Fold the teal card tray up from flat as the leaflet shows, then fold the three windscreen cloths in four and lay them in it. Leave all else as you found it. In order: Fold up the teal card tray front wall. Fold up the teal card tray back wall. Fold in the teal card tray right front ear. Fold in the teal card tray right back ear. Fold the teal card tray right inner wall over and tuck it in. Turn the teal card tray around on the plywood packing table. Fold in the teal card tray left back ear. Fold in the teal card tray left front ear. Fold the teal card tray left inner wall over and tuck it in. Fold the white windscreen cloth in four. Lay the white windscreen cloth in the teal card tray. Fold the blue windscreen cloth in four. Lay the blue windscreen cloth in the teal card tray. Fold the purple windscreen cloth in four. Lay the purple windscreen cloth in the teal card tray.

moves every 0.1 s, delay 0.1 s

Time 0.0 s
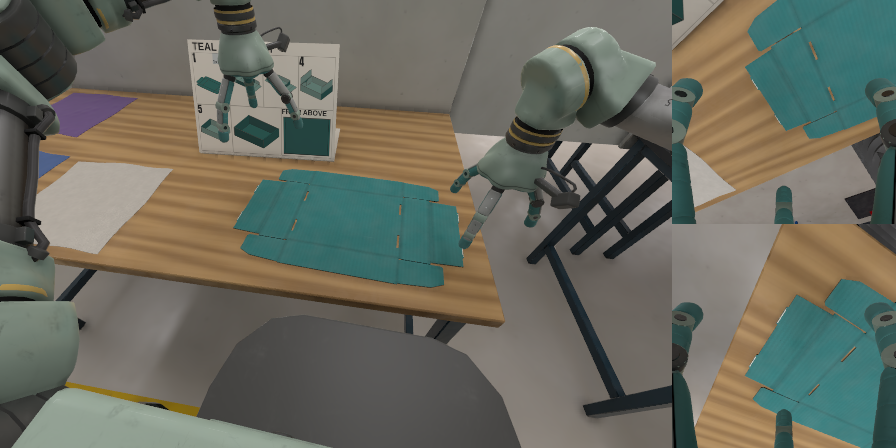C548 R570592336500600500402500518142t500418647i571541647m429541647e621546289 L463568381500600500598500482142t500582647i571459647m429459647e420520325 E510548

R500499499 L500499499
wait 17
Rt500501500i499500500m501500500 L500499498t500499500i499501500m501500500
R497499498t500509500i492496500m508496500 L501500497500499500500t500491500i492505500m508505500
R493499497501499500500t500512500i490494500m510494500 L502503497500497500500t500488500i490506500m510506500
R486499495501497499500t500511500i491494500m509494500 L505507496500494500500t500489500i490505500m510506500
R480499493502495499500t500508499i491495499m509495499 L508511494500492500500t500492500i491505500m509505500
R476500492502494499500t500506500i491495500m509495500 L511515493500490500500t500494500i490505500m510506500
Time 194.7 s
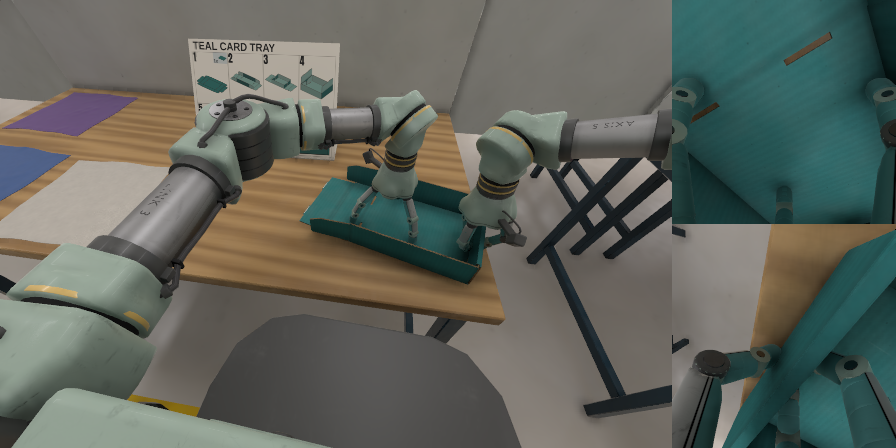C549 R574615334513599495410514542005t500489643i505509642m496509642e610528291 L531616356500600500543500590142t500582647i571460646m429459646e465552333 E510548

hold
Lm508502503
hold
hold
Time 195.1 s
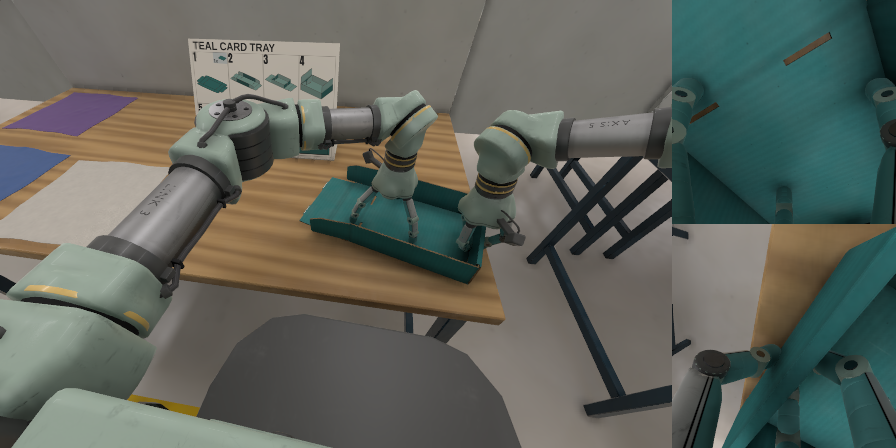C549 R574615334514599495410515542005t500489644i505509642m496509642e609527291 L531616356500600500543500590142t500582647i571459647m429459646e465552333 E510548

Lm508502503
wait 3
Lt500497501
hold
hold
Li497502502m508501504
hold
hold
Li497502501
hold
Lm507501502
hold
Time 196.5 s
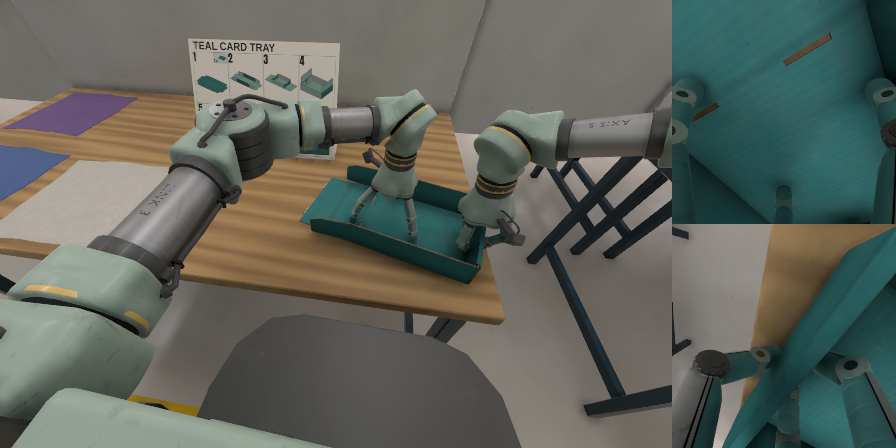C549 R574615334514599495410515542005t500489644i505509642m496509642e609527291 L531616356500600500543500590142t500582647i571459647m429459647e465552333 E510548

hold
hold
Lm507502502
hold
Lt500496501m507502501
Lt500496502
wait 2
Lm507502503
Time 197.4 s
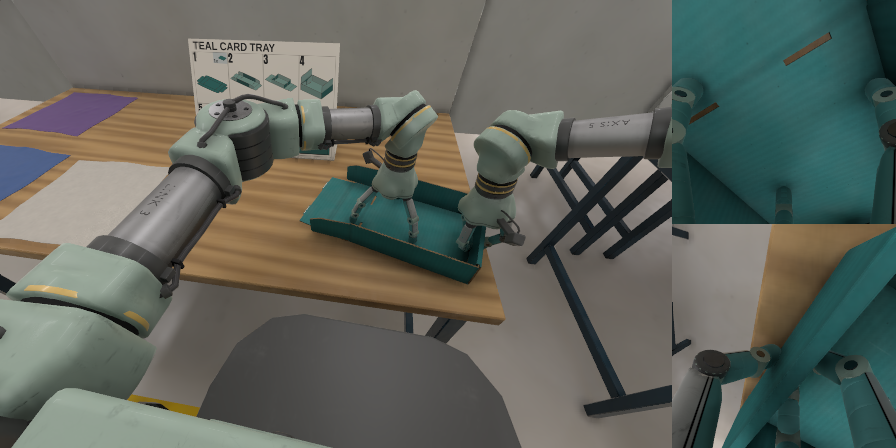C549 R574615334514599495410515542005t500489644i505509642m496509642e609527291 L531616356500600501543499590142t500582647i571459646m429459646e465552333 E510548

hold
hold
Lt500497501
Lm507502503
hold
Li498502502
Lm507502503
Lt500498500
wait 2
Lt500498501i498502501
hold
Li498501500
hold
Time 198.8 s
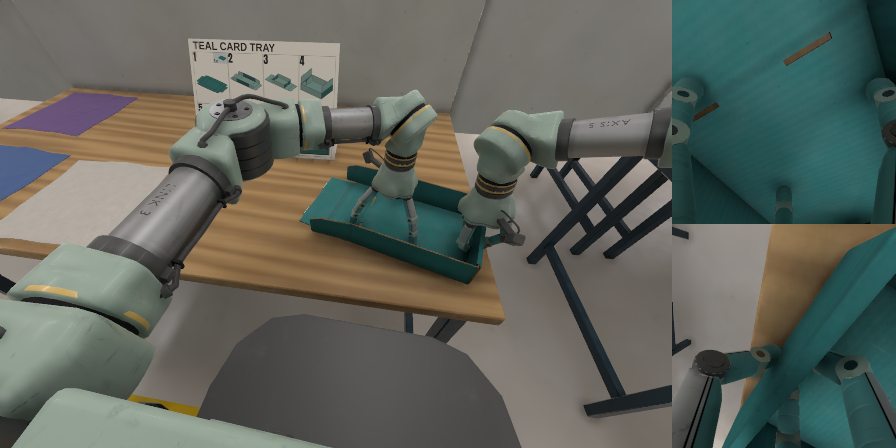C549 R574615334514599495410515542005t500489644i505509642m496509642e609527291 L531616356500600500543500590142t500582646i571459647m429459647e465552333 E510548

hold
hold
hold
Lt500497501
hold
Lm506502502
hold
hold
Lt500496502i497502502
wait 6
Lt500497501
hold
hold
hold
hold
hold
Lt500498501
Rt500521487i477483481m522483481
R503510498499500500500t500512492i486488489m513488489
R503508498499500501500t500493500i506500500m494500501
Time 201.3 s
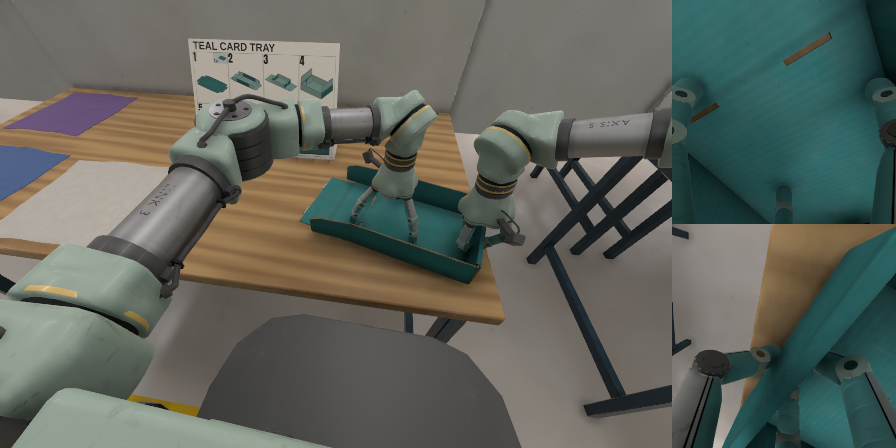C549 R574615334514599495410515542005t500489643i505509642m496509642e609527291 L531616356500600500543500590142t500582647i571459647m429459647e465552333 E510548

R502507498500500501500t500480503i520508504m479509505
R502503499500500502500t500477504i522509505m478509505
R500499499501500502500t500483503i523509506m476510506 Lt500498500
R499499499501500502500t500494501i522508505m477508505
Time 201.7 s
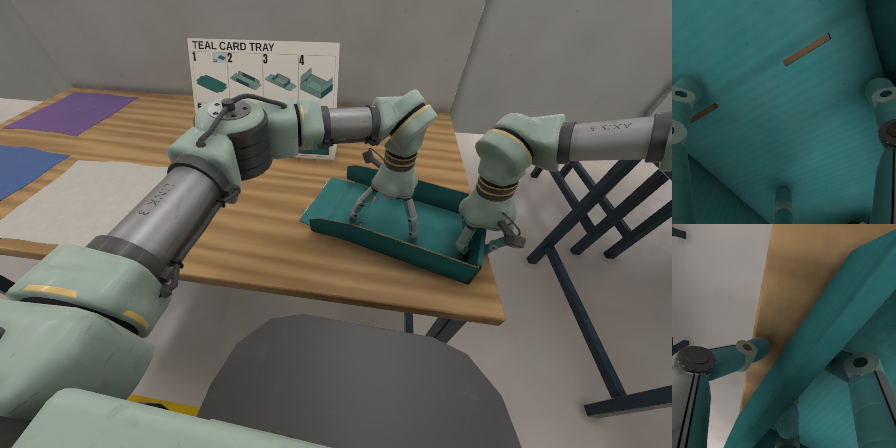C548 R574615336512599495410513542031t500469646i515513643m485513643e611527292 L531615358500600500543500590142t500582647i571459647m429459646e465551334 E510548

R498499500501500502500i520506504m479506504
R498499500501500502500i518505504m481505504
R498498500500500502500i515505503m485504503
R498498500500500502500i511504503 Lm505503503
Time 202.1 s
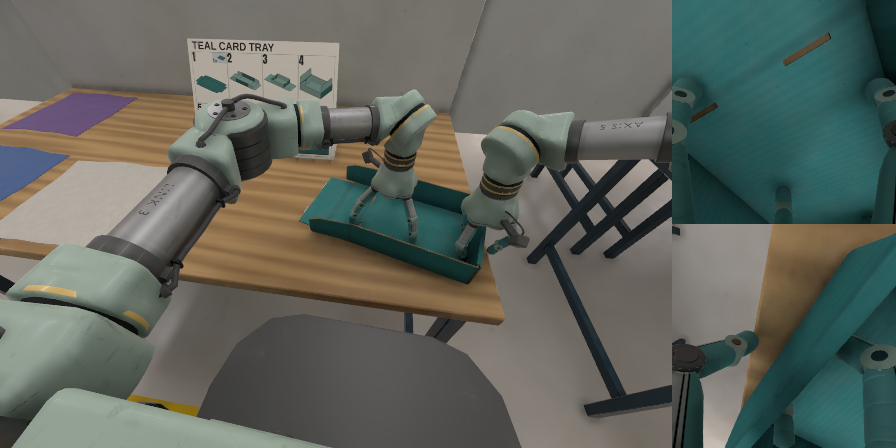C548 R577610338510599497409510541055t500467647i531517646m467517647e616523293 L534611359500600500542500591142t500582646i571459647m429458646e468547335 E510548

R498497500500500502500m494503501
R498497500501500502500i504502502m498502501
R498497500i500501501m502500501 Lt500498501i497503501
Ri497500500m509497499
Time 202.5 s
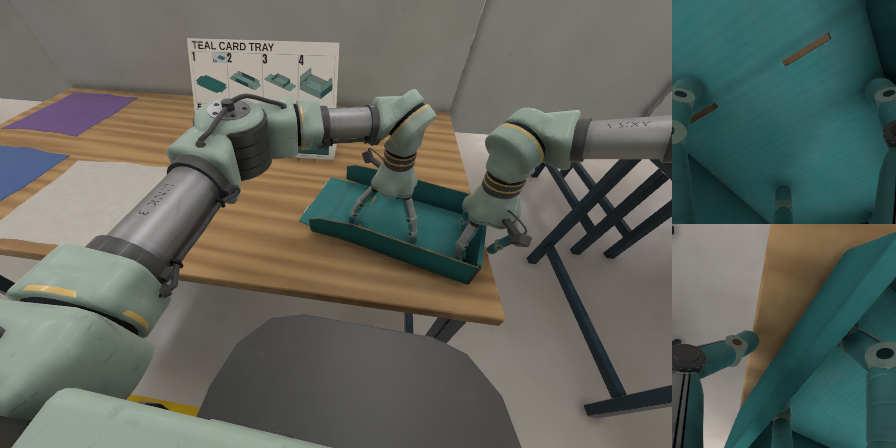C548 R577609338507600497409508541065t500467647i539519649m461520648e617523292 L534611359500600500542500591142t500582646i571458647m429458647e468547335 E510548

Ri494499499m510497499 Lm505503502
Ri492497498m508497498 Lt500497502
Ri493497498
Ri495498499
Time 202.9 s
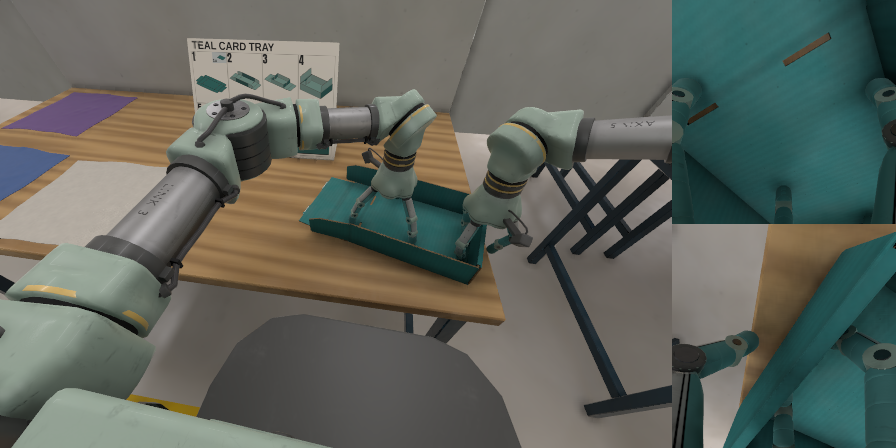C548 R577609338507600497409507541054t500467647i532518647m470517647e617523292 L534611359501600500542500591142t500582647i571459646m429459647e467547335 E510548

Rt500496500i501501500m497502500 Li496504502
R499497500t500487500i510506500m489507500 Lt500497501
R499494500t500479500i518510500m482511500 Li496504503m505503502
R499489500t500475500i522513500m478513500
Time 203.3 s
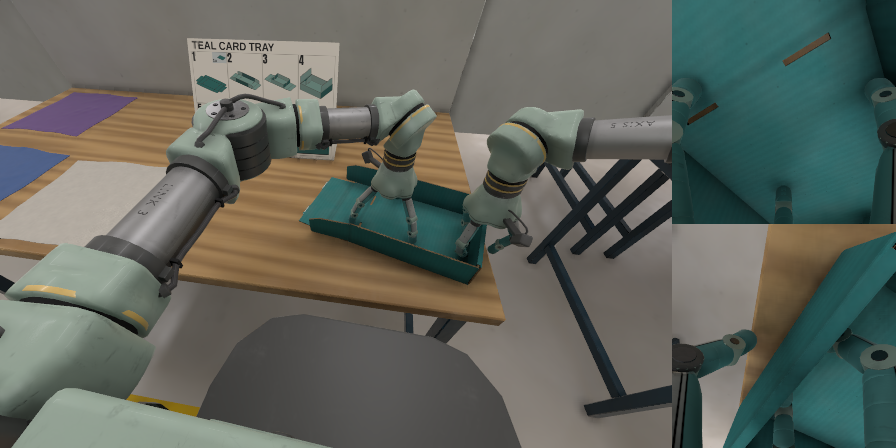C548 R577609338507600497409507541065t500459647i535520647m465520647e617523292 L534611359501600500542500591142t500582647i571459646m429459647e467547335 E510548

R500485499t500477500i524514500m476514500 Lm505504501
R500482499t500473499i524514499m476514499
R501480499499500499500t500482500i519511499m481511499
R501480499 Lt500498501
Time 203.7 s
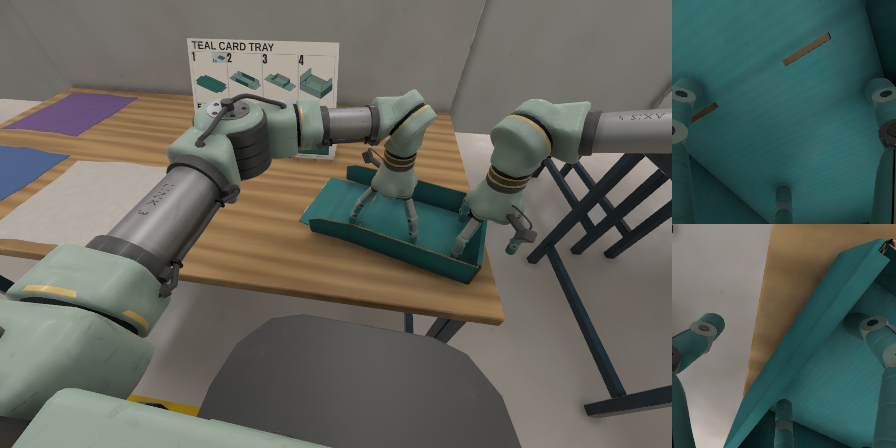C548 R577605338507600498409507541131t500427647i563536647m436537647e617520291 L534611359500600500542500591142t500582647i571459647m429459646e468547335 E510548

R502480499t500494500
R502481498499500498500t500495499 Lm505504503
R503481498t500498499 Lt500498500
R504481497499500497500
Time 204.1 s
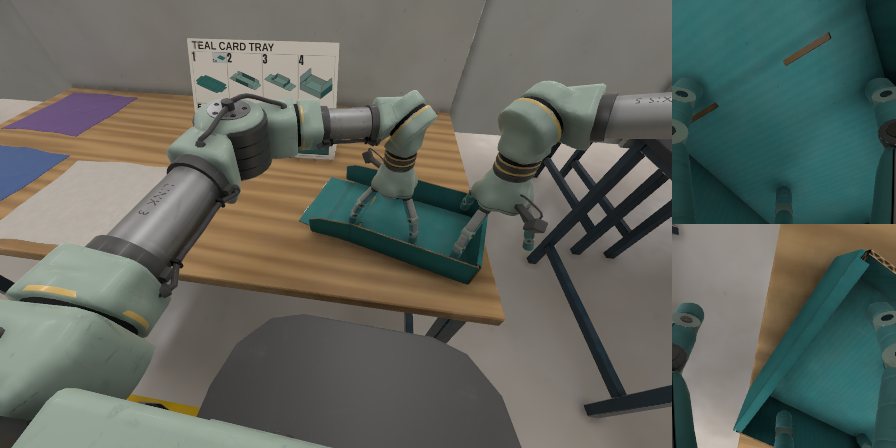C548 R578599337508600497409509541142t500417647i571541646m429541646e617517289 L534611359500600500542500591142t500582647i571459647m429459646e468547335 E510548

R505480498499500497500t500501500 Li496504502
R506481497499500497500
R506482497498500497500
R507485496498500497500
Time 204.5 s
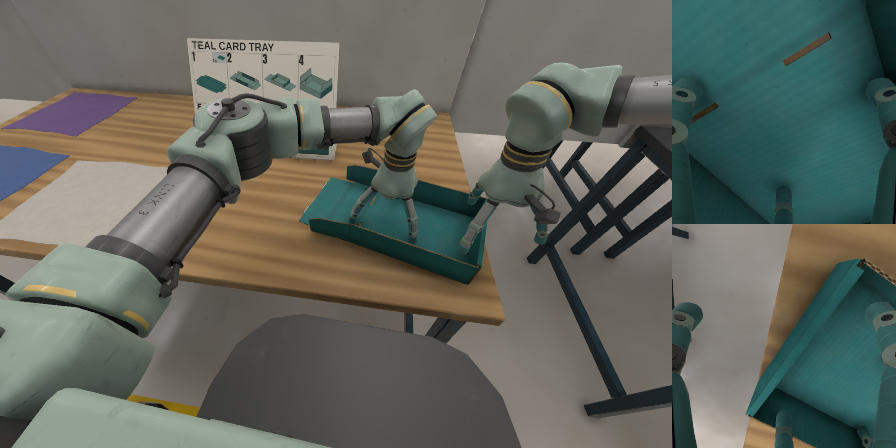C548 R580593337511599496409512541142t500418646i571541646m429541646e617513288 L534611359500600500542500591142t500582646i571459647m429459646e468547334 E510548

R508488496498500497500
R508492496499500497500 Lm505504503
R509496495
R509499495 Lt500497502
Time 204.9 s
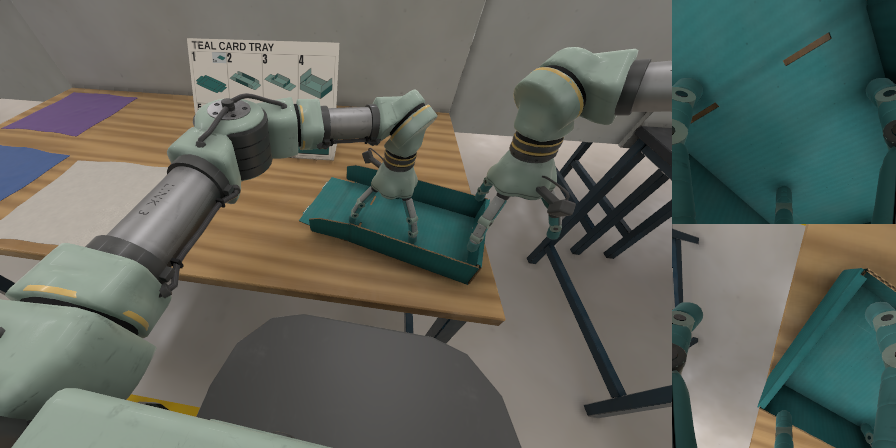C548 R582590335514599494410515540142t500418646i571541646m429541646e617511286 L534611359500600500542500591142t500582646i571459647m429459647e468547335 E510548

R510501495
R508501496
R506502497 Lt500496501i496504501
R503501498
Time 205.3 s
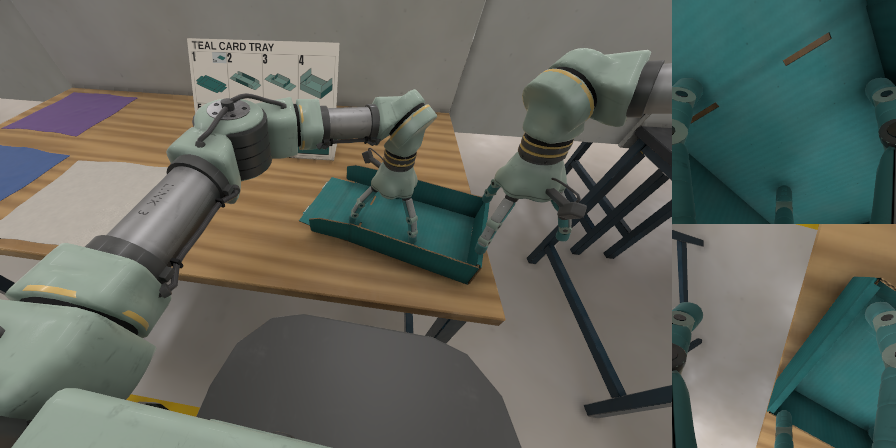C548 R586590334514599494410515540142t500418646i571541646m429541646e619511285 L534611359500600500542500591142t500582647i571459647m429459647e468547335 E510548

Lt500497501m505503502
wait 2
R500500500 Li495505503
hold
R501502500
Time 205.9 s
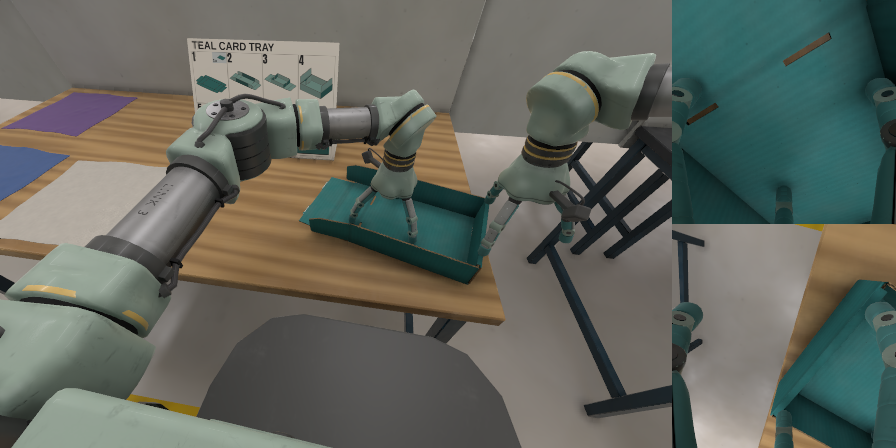C548 R586591334514599494410515540142t500418646i571541646m429541646e619511284 L534611359501600500542500591142t500582647i571459646m429459647e468547335 E510548

R501503500
R501504500
R501504500 Li495505503
R500505500
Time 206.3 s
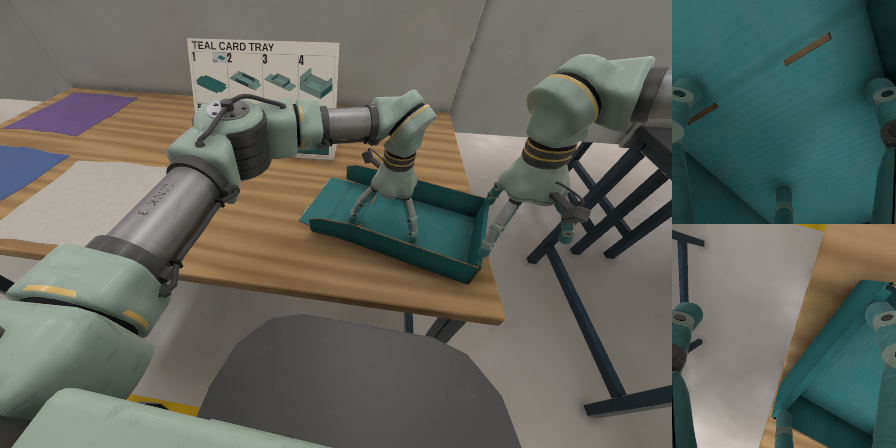C548 R587592334514599494410515540142t500418646i571541646m429541646e619512284 L534611359500600500542500591142t500582647i571459646m429459647e468547335 E510548

R500505500
R499506500
R499505500
R499506500
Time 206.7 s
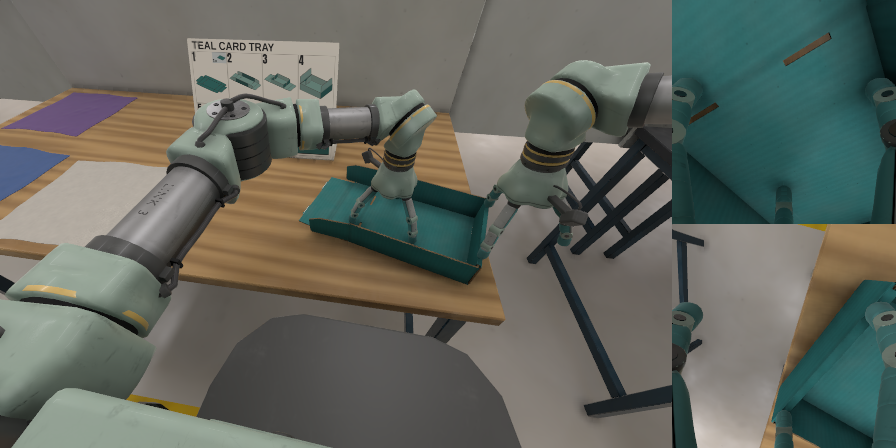C548 R587593334514599494410515540142t500418646i572541646m429541646e620513285 L534611359500600500542500591142t500582647i571459646m429459647e468547335 E510548

R499508500
R499509500
R500510499
R500510499i498501501m501500501
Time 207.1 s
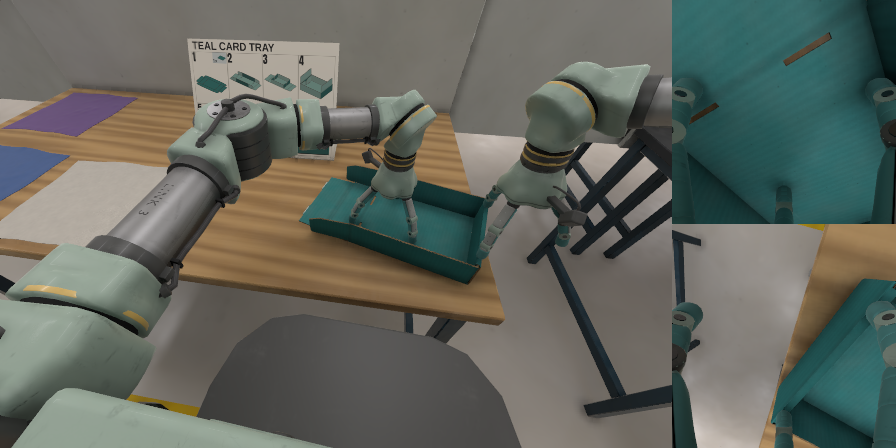C548 R587594334513599494410514541142t500418646i572541646m429541646e620514285 L534611359500600500542500591142t500582647i571459647m429459647e468547335 E510548

R500510499
Rm501499501 Li494504503
Ri497500501 Lm504503501
Ri496500501
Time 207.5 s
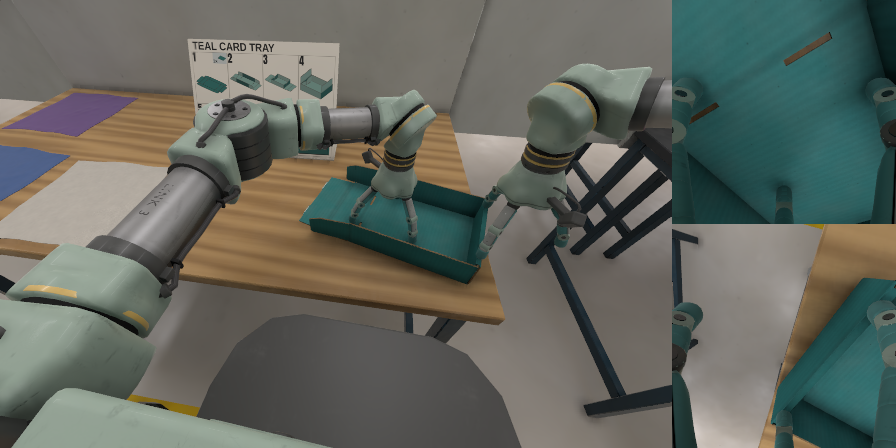C549 R583599330512599495410513542142t500418646i573541646m428541646e616519280 L530616356500600500543500590142t500582647i571459647m429459647e464552333 E510548

hold
hold
R500508499t500509500i490496501m508495500
R500507499t500512500i487494501m511494500 Lm505503503
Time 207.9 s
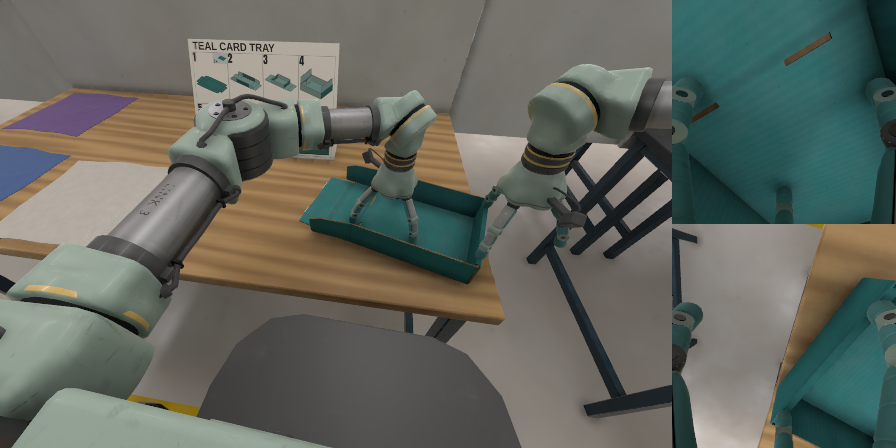C549 R583599331511599495410512542142t500420647i573541645m428541646e616519280 L530616356500600500543500590142t500582647i571459647m429459646e464552333 E510548

R500503499t500511500i486493502m512494501
R500499499t500508500i484493503m515493502
R500494499t500506500i483492503m516492503
R500491499t500505500i484492503m516492502 Lm505502502
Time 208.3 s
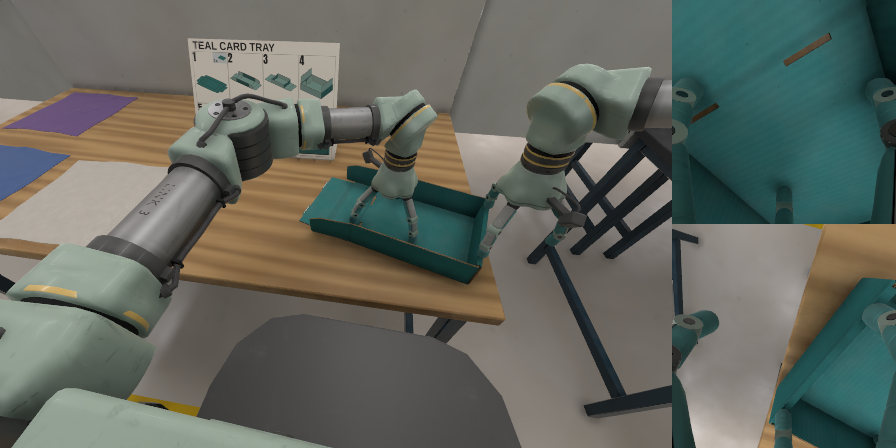C548 R583598332512599494410514542127t500433647i565537645m437536645e616518282 L531615358500600500543500590142t500582647i571459647m429459647e465551334 E510548

R500488499t500504500i486492502m514492502
R500485499500500499500t500503500i488494501m511494501
R502482497502500504500t500503500i490494500m511494500
R505481495504500509500t500505500i490495500m509495500
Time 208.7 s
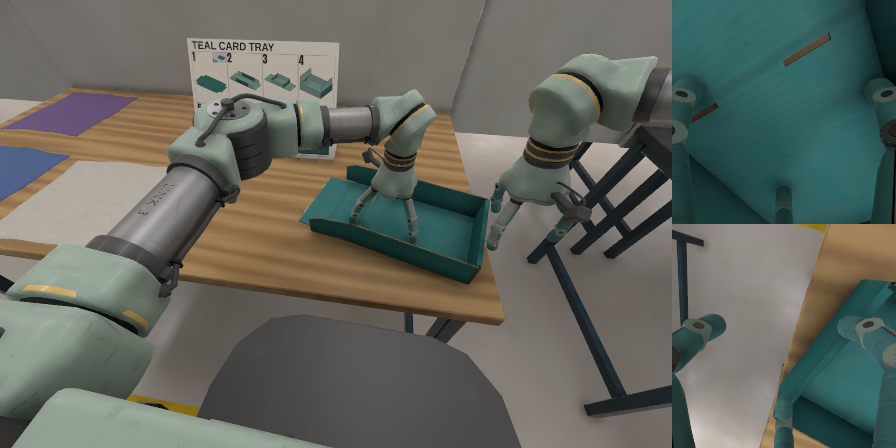C548 R587590334513599494410514540099t500438647i548528647m453527647e620512283 L534611359500600500542500591142t500582647i571459647m429459647e468547335 E510548

R511480490506500514500t500508500i496498500m504498500
R516480486507500516500t500510500i496498500m503498500 Li495505502m505503502
R520480481508500517500t500510500
R522480478508500517500t500501500i494496499m506496499e537514447
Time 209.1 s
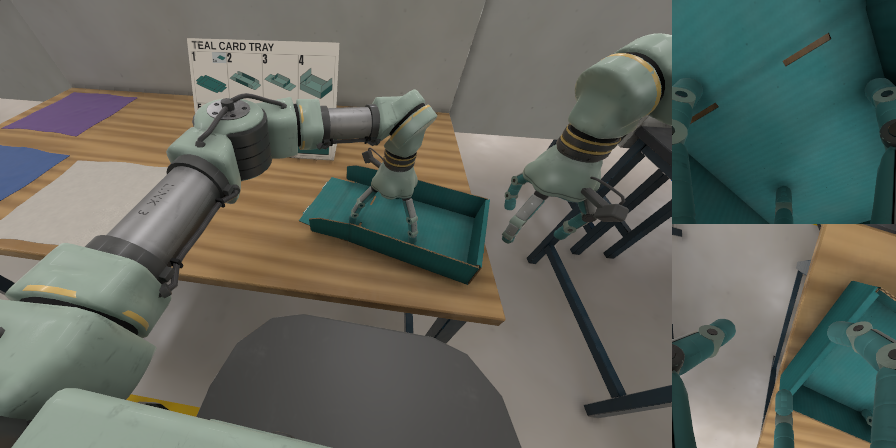C548 R591585330498600501409498541084t500448647i543525647m458524647e630514272 L534611359500600500542500591142t500582647i571459646m429459646e468547335 E510548

R523481476508500517500t500511498i481489496m518490496e535517445
R523482476508500517500t500503500i496498500m503498500e532520445
R521485476508500518500t500502500i505503501m495503501e529525447
R518487477509500519500 Lm505503503
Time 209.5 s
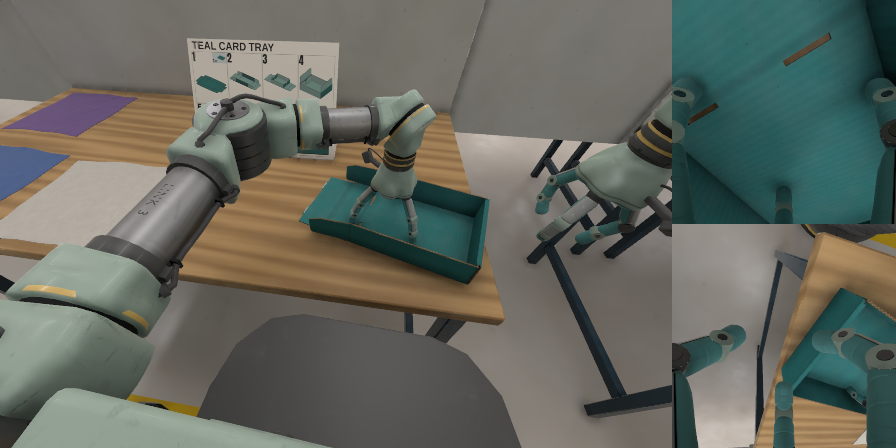C548 R598579324480598509411478540069t500454647i535520646m465520646e640519256 L534611359500600500542500591142t500582647i571459646m429459646e467547335 E510548

R516489476509500519500
R515490476509500519500 Lt500498501i494505503
R513491475509500519500
R511493476508500519500
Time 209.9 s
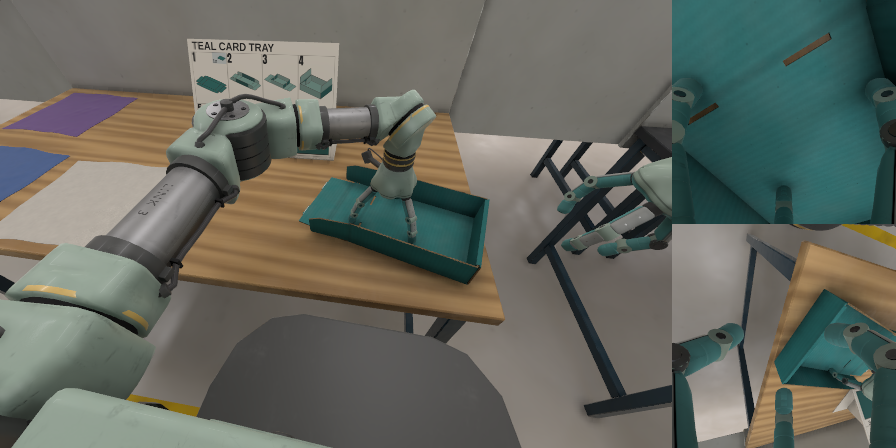C548 R602576317461590518417457537079t500452647i541524647m459524647e647529240 L533611359500600500542500591142t500582647i571459646m429459647e467547335 E510548

R508495480507500515500 Lm505503502
R506497485505500511500
R503498491503499507500
Lm505503501
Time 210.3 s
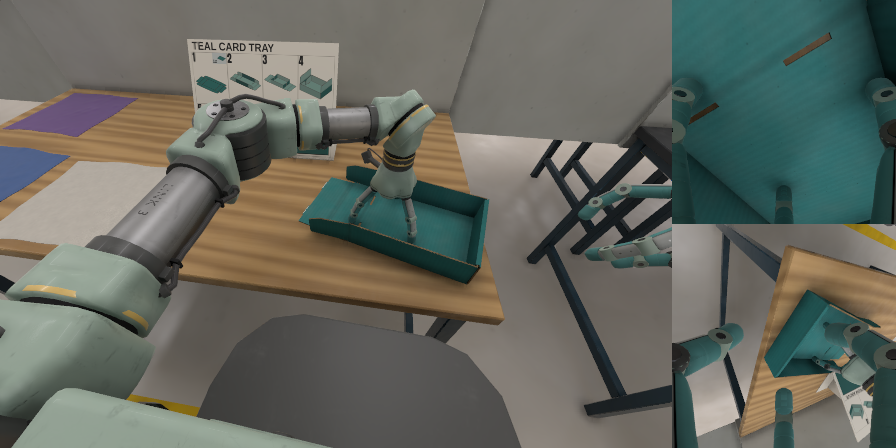C548 R604575312449583524424444534079t500452647i541524647m459524647e649537231 L533611359500600500542500591142t500582647i571459646m429459647e467547335 E510548

hold
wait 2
L497508499
L497507499t500498500
L498502498
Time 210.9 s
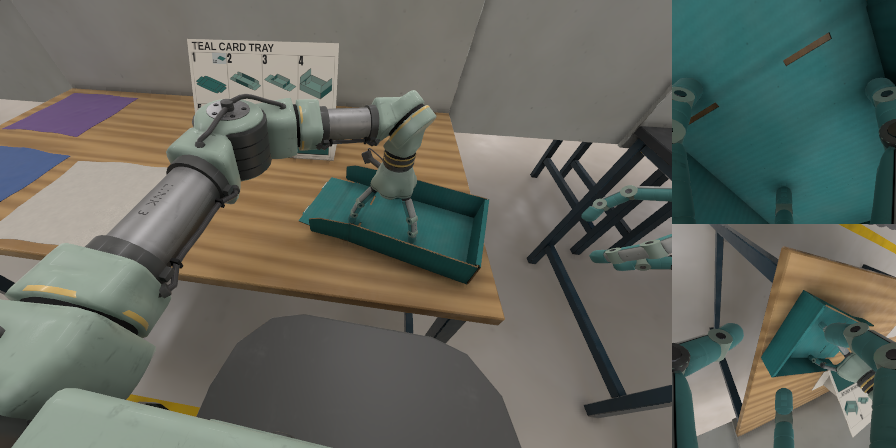C548 R604575312447582524425442533079t500452647i541524647m459524647e649537230 L533611359500600500542500591142t500583647i571459646m429459646e467547335 E510548

L498497497m505503503
L499491496t500498501i494504503
L500483495500502499500
L502471494500508499500m504501502
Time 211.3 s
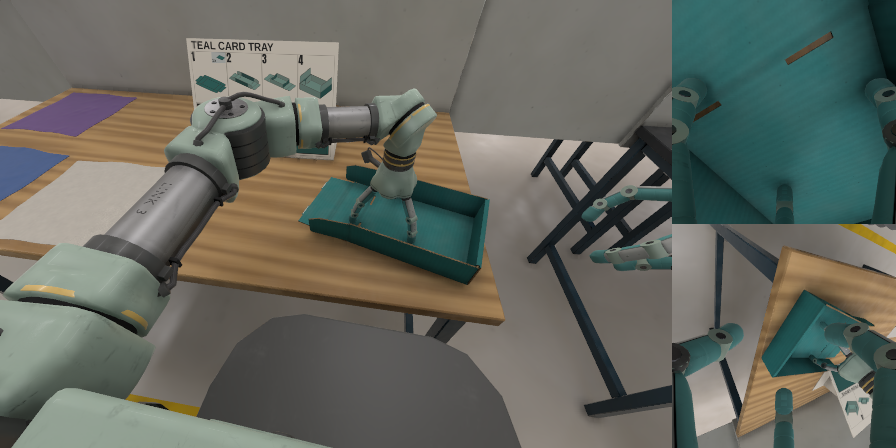C548 R604575311448582523425443533079t500452647i541524647m459524647e649537229 L533610358500600500542500591141t500581647i567462649m432462648e467546334 E510548

L505462494500514499500t500501500i501498499m499499499
L507458494500519500500i504496498m496497498
L509460494500521500500i505496498
L509470495500523500500i504498498
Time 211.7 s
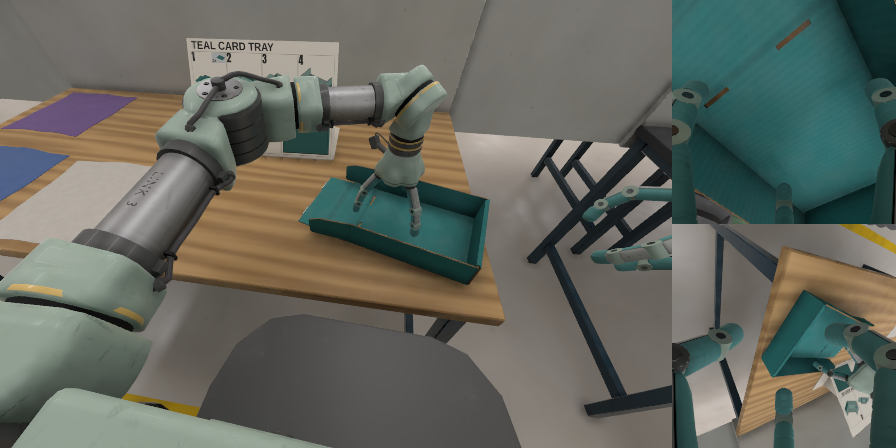C548 R604575311448582524425442533079t500452647i541524647m459524647e649537229 L535599357500600500556500583142t500582647i569460648m430460647e468538333 E510548

L509480494500525500500i502499499
L509489494500526500500
L509492494501527500500
L509494494501527500500
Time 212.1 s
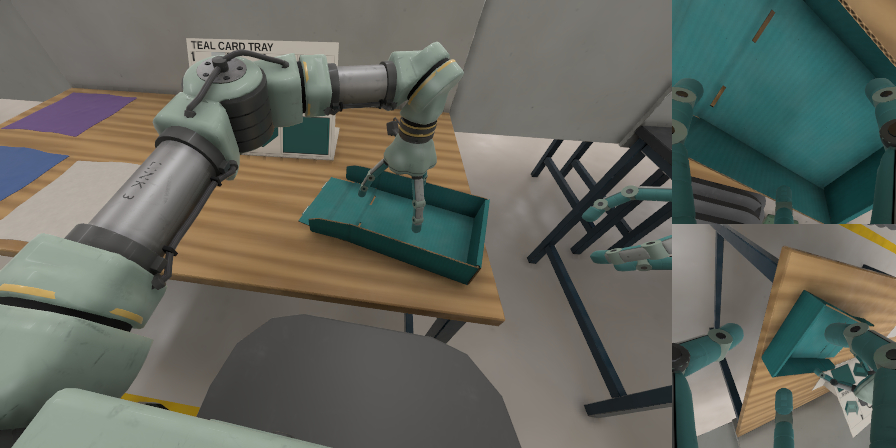C548 R604575311448582523425443533079t500452647i541524647m459524647e649537229 L538594355500600500576500565142t500582647i571459647m429459647e471533332 E510548

L510495494500527500500
L510495494500527500500
L510496494500527500500
L510496493500527499500
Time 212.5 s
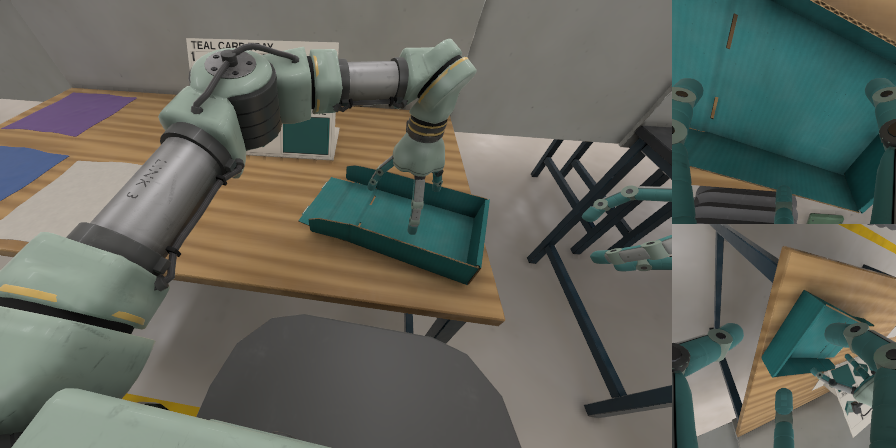C548 R604575311448582523425443533079t500452647i541524647m459524647e649537229 L542592354500600500591500541142t500582647i571459647m429459647e474531331 E510548

L510497493500527499500
L510497494500527499500
L511498494500527500500
L511498494500528500500
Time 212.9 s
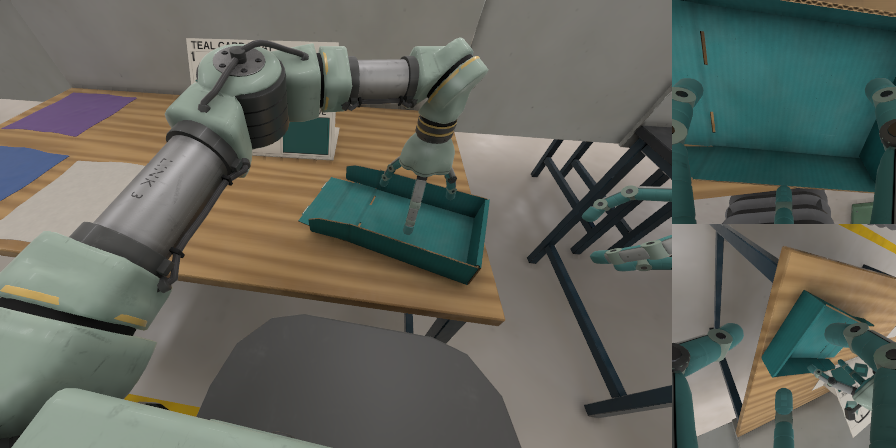C548 R604575311448582523425443533079t500452647i541524647m459524647e649537229 L545592352501600500599500514142t500582647i571459647m429459647e477530330 E510548

L511498494501528500500
L510498494500527500500
L510498493500527500500
L510499493500527500500
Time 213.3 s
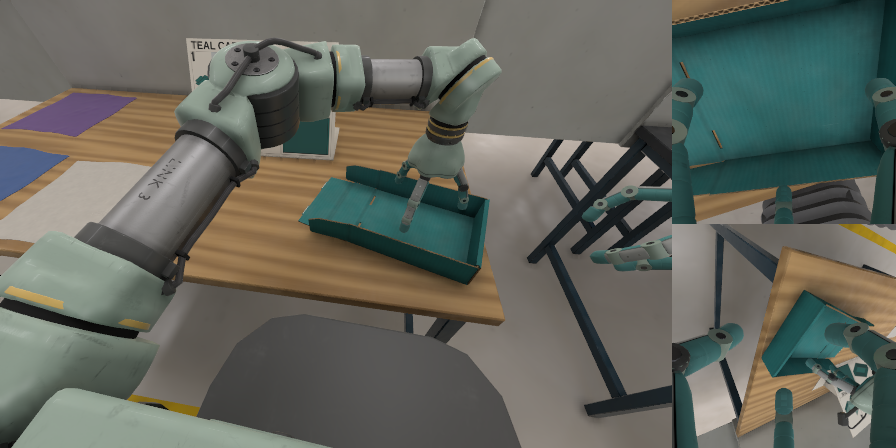C548 R604575311448582523425443533079t500452647i541524647m459524647e649537229 L549592351500600500599500486142t500582647i571459647m429459647e481530329 E510548

L510499493500527500500
L511499493500527500500
L511499494500527499500
L511500494500527499500
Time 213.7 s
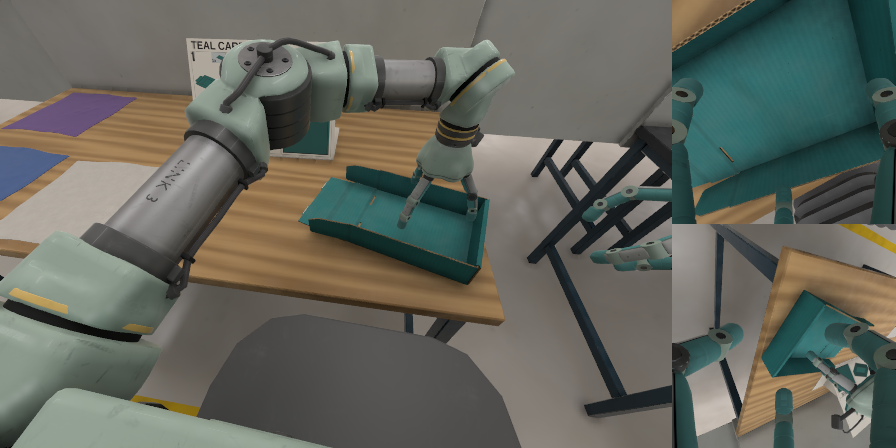C548 R604575311448582523425443533079t500452647i541524647m459524647e649537229 L552592349500600500591500459142t500582647i571459647m429459647e485529327 E510548

L510500493501527499500
L510501493501527500500
L510501493501527500500
L510501493500528500500
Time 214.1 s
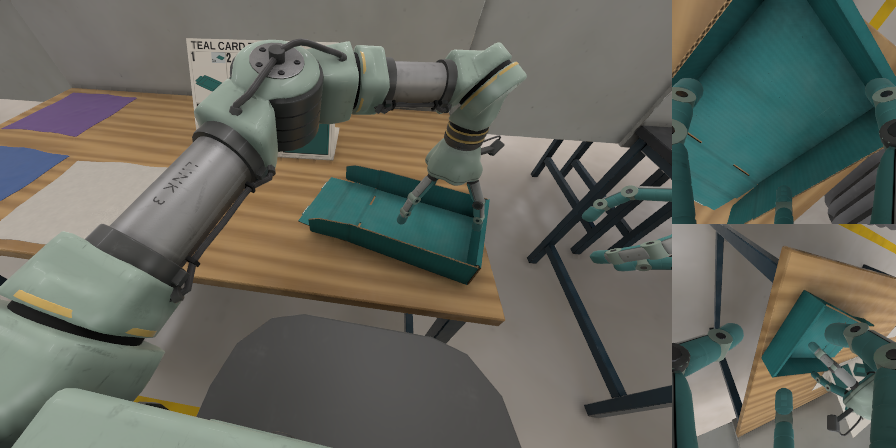C548 R604575311448582523425443533079t500452647i541524647m459524647e649537229 L556592347500600500576500435142t500582647i571459647m429459647e488529326 E510548

L510501494500528500500
L510502494500527500500
L510502494500527500500
L509503494500527500500
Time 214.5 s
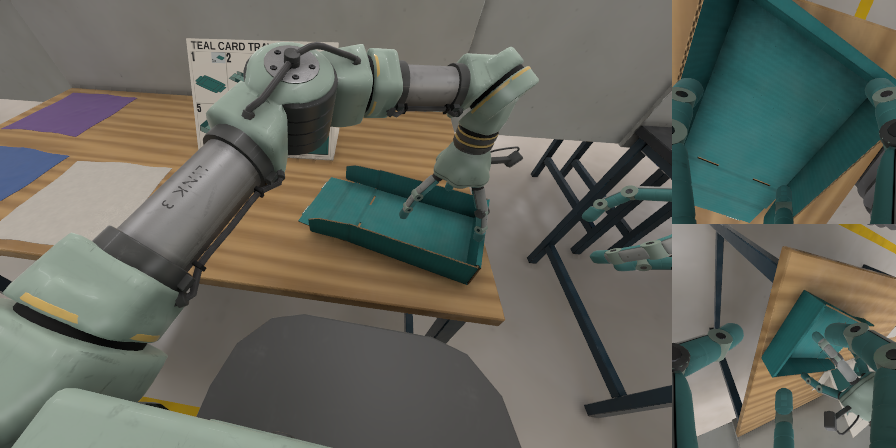C548 R604575311448582523425443533079t500452647i541524647m459524647e649537229 L559593346500600500554500416142t500582647i571459647m429459647e492529324 E510548

L508504495500527500500
L507511495500527500500
L507520495500526500500
L505528495500524500500e509523499
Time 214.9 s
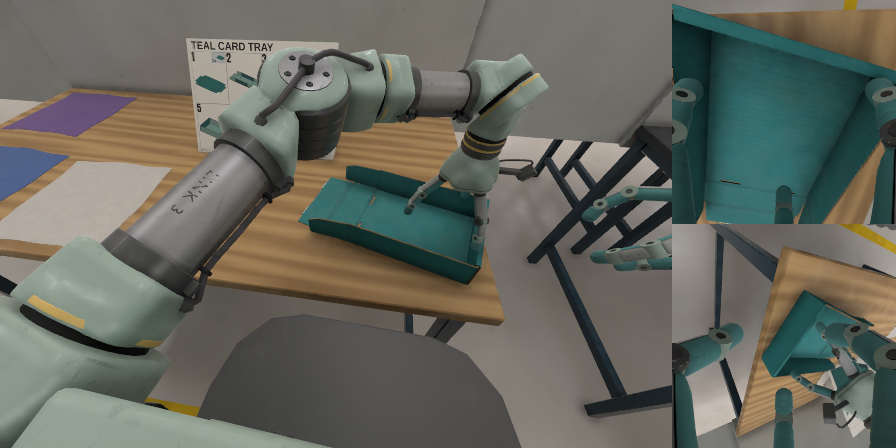C548 R604575311448582523425443533079t500452647i541524647m459524647e649537229 L562596345500600500529500404142t500582647i571459647m429459647e494531323 E510548

L504533496500521499500e508526501
L503531497e506526501
L501527498500508499500
L500523499
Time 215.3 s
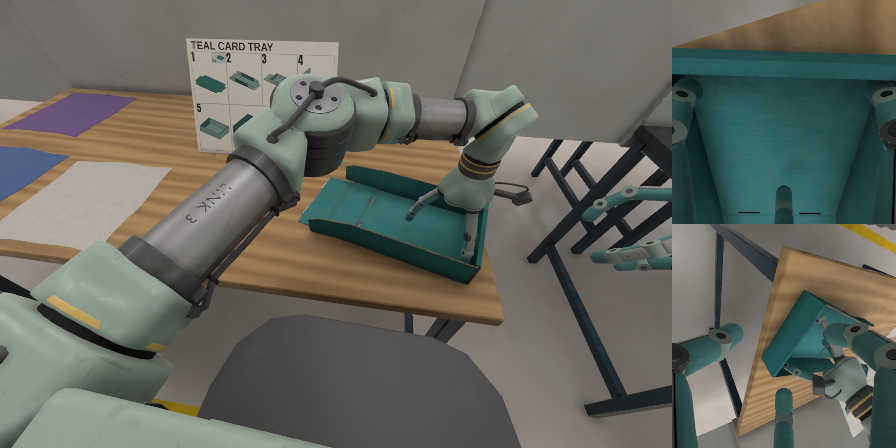C548 R604575311448582523425443533079t500452647i541524647m459524647e649537229 L563606344500600500511500401142t500582647i571459647m429459647e496538323 E510548

L499519499
R499498499 L499515498
L499511499
hold
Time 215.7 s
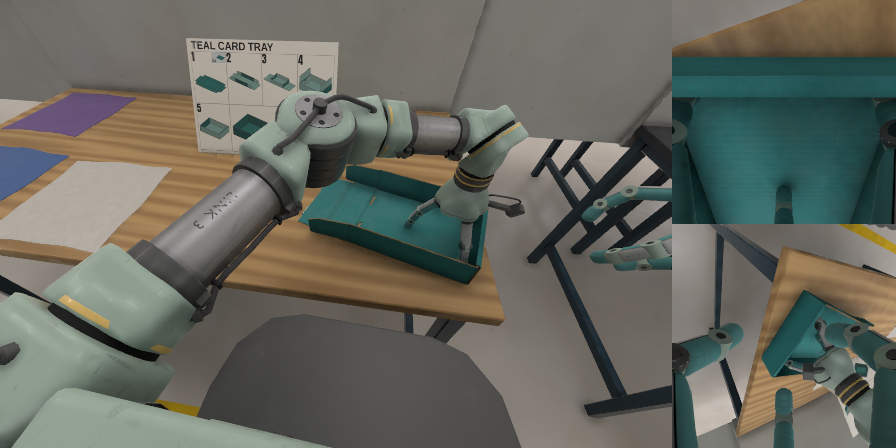C548 R604575311448582523425443533079t500452647i541524647m459524647e649537229 L564611344501600500510500400142t500582647i571459647m429459646e496541324 E510548

L498505499
L498505499500500500500
hold
hold
L497505500500498500500t500499500
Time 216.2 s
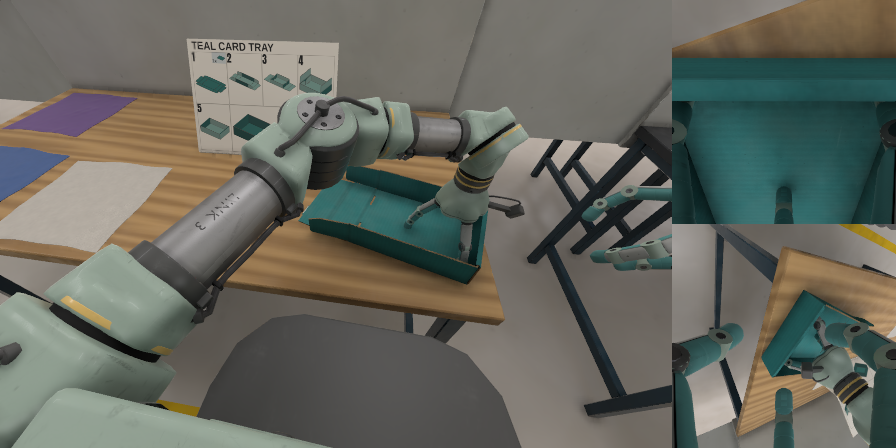C548 R604575311448582523425443533079t500452647i541524647m459524647e649537230 L564611344500600500510500400142t500583647i571459647m428459646e497541324 E510548

L495505502500495500500
L492505505500489500500m501501501
L489505508500484500500
L486505511500480500500
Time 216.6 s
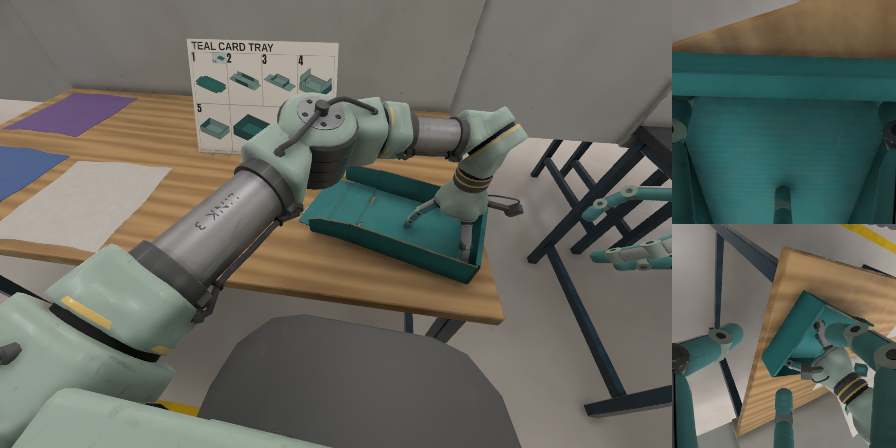C548 R604575311447582524425442533079t500452647i541524647m459524647e649537230 L563611345500600501516501401142t500584646i573460646m430458647e496541324 E510548

L484505512500477499500t500497501
L484505512499476499500i497499501m499503500
L484505511499476499500t500496502m498503500
L484505511499476499500t500495502i496499501
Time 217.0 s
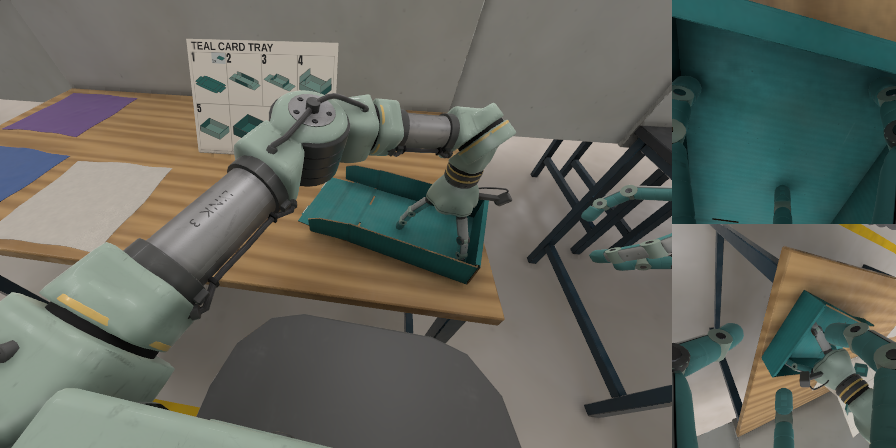C548 R604575311448582523425443533079t500452647i541524647m459524647e649537230 L559611349499600500538501407142t500584646i573460646m430458647e493541326 E510548

L484505510500475499500
L485505510500475499500t500495502m498504500
L485505510500474499500
L486505510500475500500t500495502i496497500m499505500
